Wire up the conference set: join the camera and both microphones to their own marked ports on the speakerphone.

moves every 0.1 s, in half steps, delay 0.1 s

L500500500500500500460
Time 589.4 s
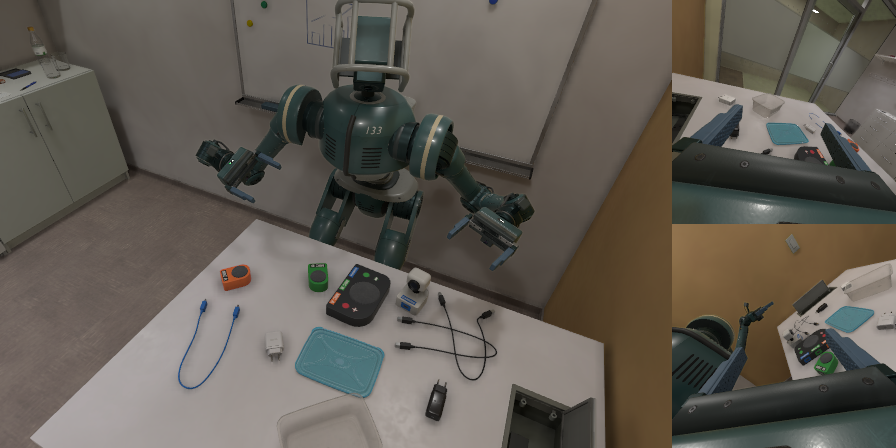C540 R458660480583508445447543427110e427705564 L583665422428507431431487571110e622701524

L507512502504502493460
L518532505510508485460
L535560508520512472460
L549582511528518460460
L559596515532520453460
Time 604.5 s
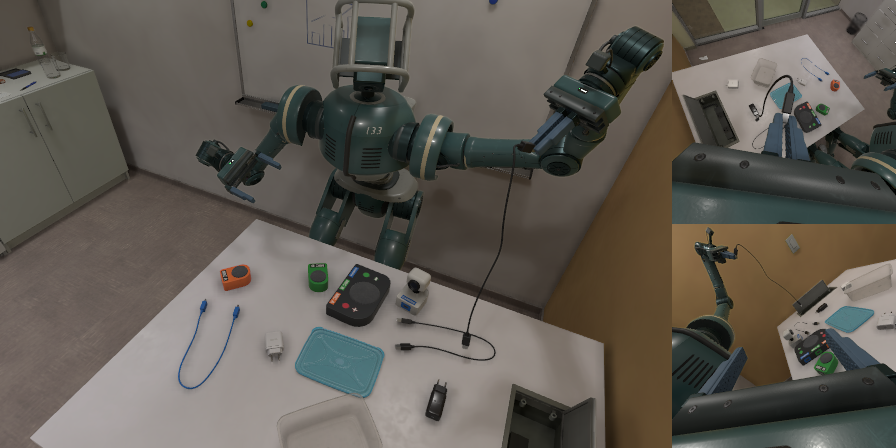C540 R458660480583508445447543427110e427706564 L591591412436571471459500591006e636620459

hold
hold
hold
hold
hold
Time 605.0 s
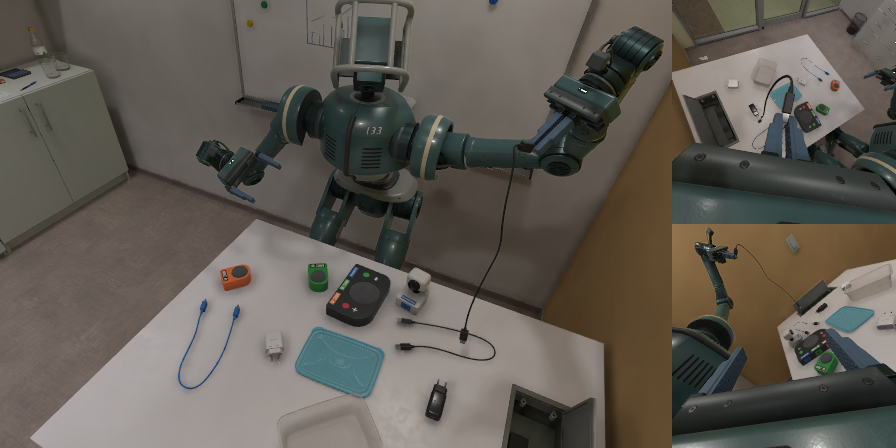C540 R458660480583508445447543427110e427706564 L591591412436571471459500591006e636620459

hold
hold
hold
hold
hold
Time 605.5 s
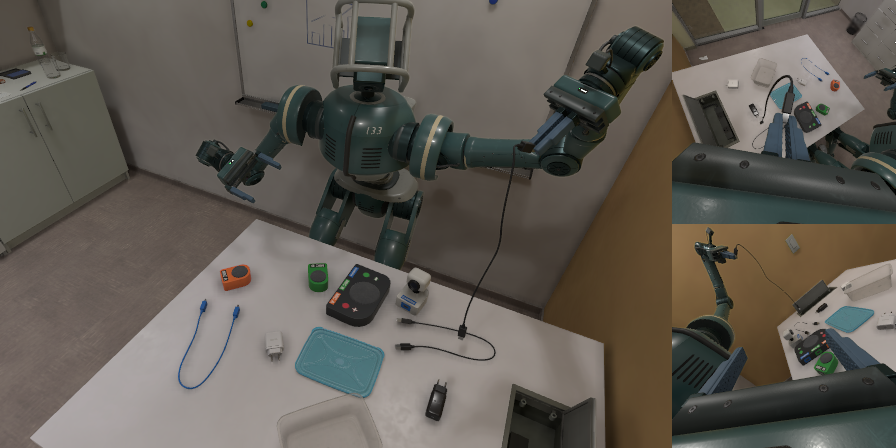C540 R458660480583508445447543427110e427706564 L591591412436571471459500591006e636620459

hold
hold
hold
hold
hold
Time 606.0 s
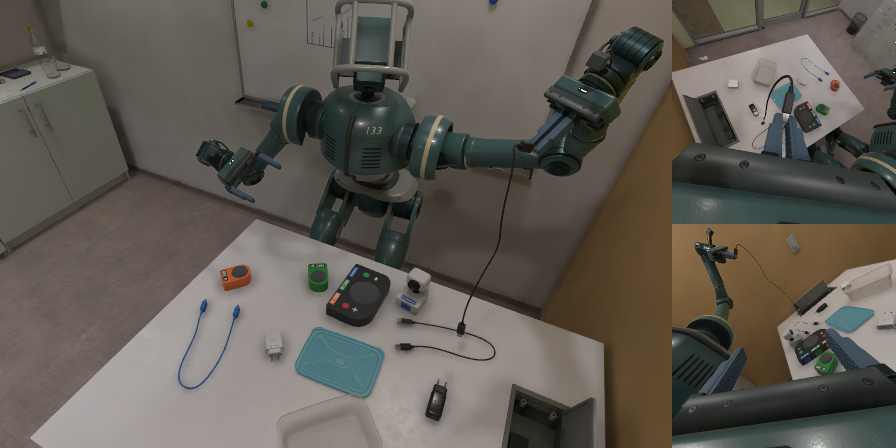C540 R458660480583508445447543427110e427706564 L591591412436571471459500591006e636620459

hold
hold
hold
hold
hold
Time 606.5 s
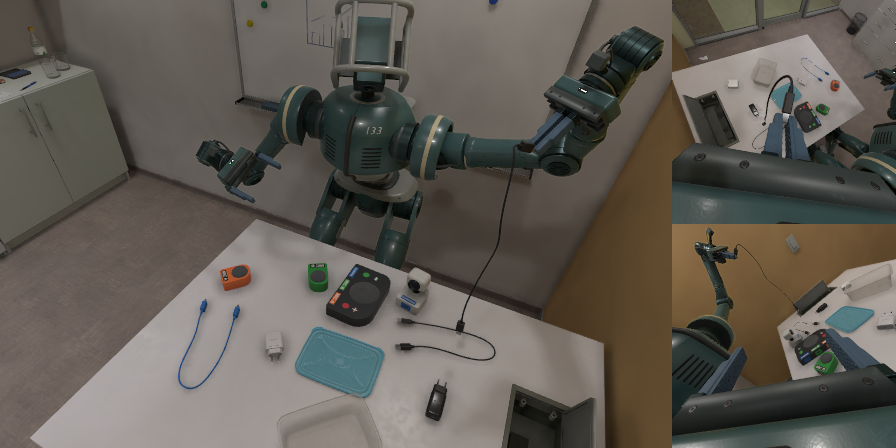C540 R458660480583508445447543427110e427706564 L591591412436571471459500591006e636620459

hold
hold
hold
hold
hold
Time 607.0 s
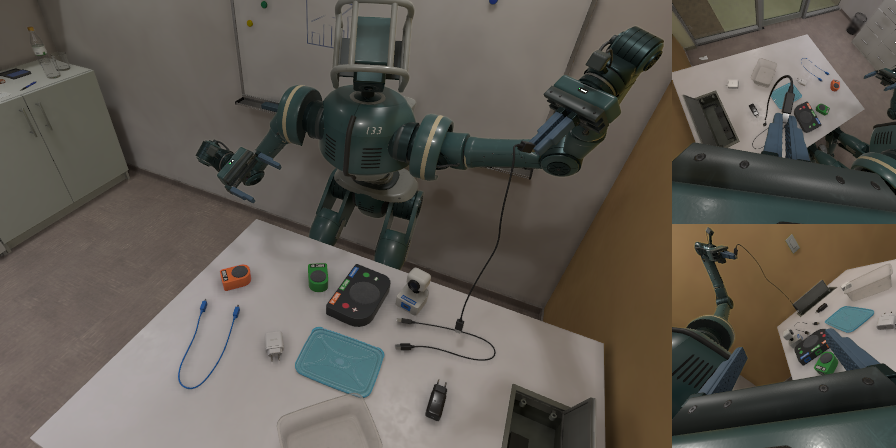C540 R458660480583508445447543427110e427706564 L591591412436571471459500591006e636620459

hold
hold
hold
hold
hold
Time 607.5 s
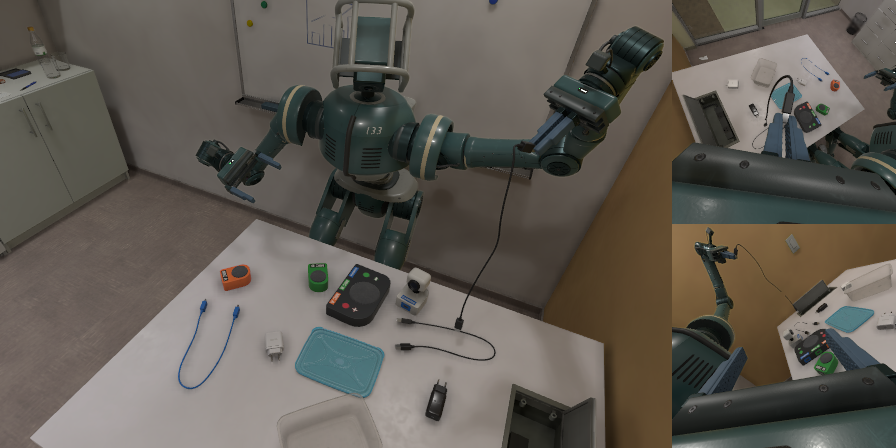C540 R458660480583508445447543427110e427706564 L591591412436571471459500591006e636620459

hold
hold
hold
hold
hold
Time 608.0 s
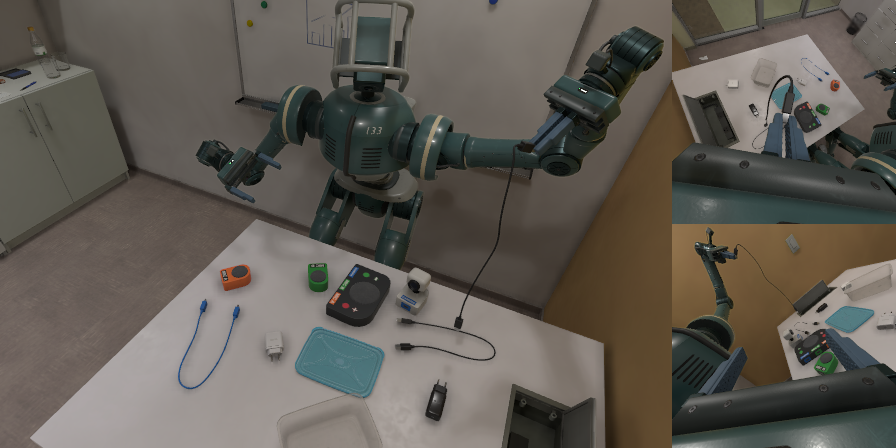C540 R458660480583508445447543427110e427706564 L591591412436571471459500591006e636620459

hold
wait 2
L494498500
L486496500499504501500
L476496498497506500500
L468496498496506501500
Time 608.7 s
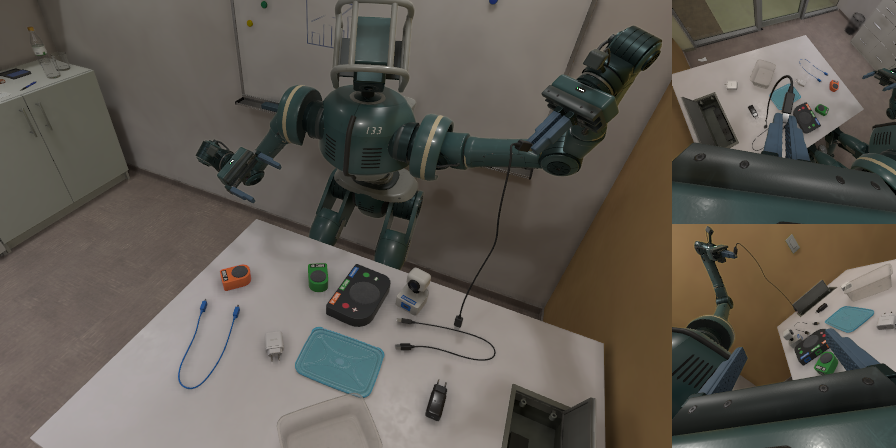C540 R458660480583508445447543427110e427706564 L590591412435570472460500592006e636620459

L460496499496508501500e500490506
L455494499496510504500e501486510
L449494502493512504500e500486508
L443498502493512504500e500486508
L441502502493512504500e501484510
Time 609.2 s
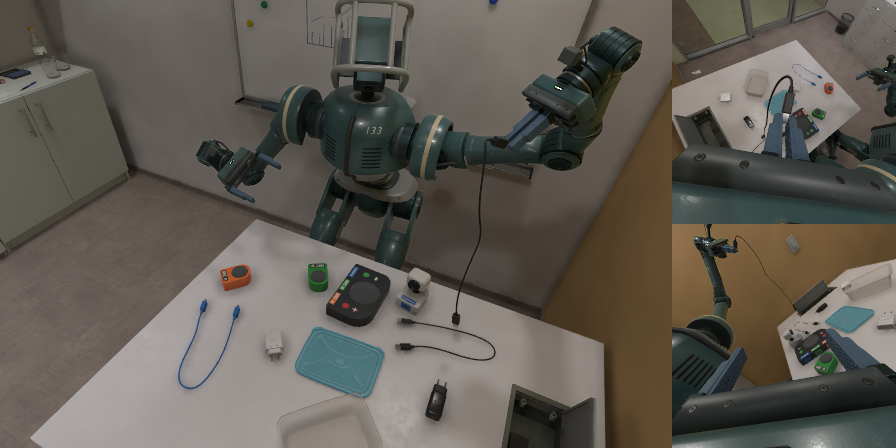C540 R458661480583508445447543427110e427706564 L577590412431568474469504595006e635617460

L439504503493512504500e501484513
L441508504491514505500e503484514
L442512503491512505500e504484518
L448516503491510505500e507486521
L452520502490508507500e507486524
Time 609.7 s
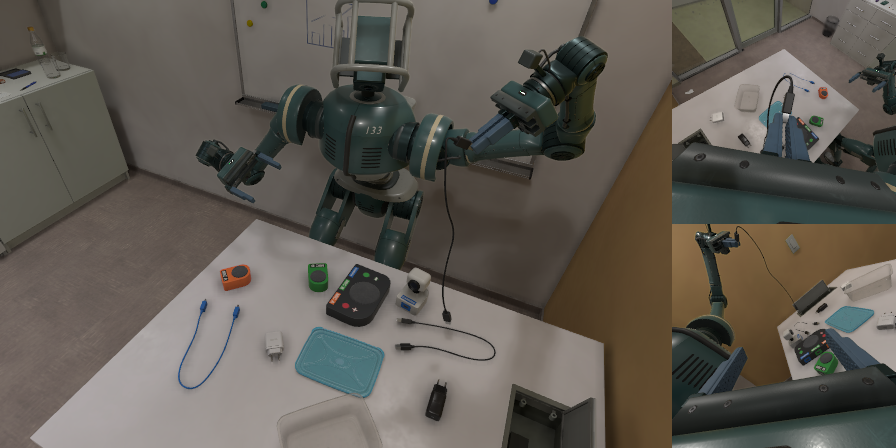C540 R458660480583508445447543426110e427705564 L562592413426564477479510597006e635613464

L459522501491506508500e508488526
L468526498493504507500e509488527
L473528495491502505500e509488530
L480528494491500505500e508488531
L489526494491498505500e509490533
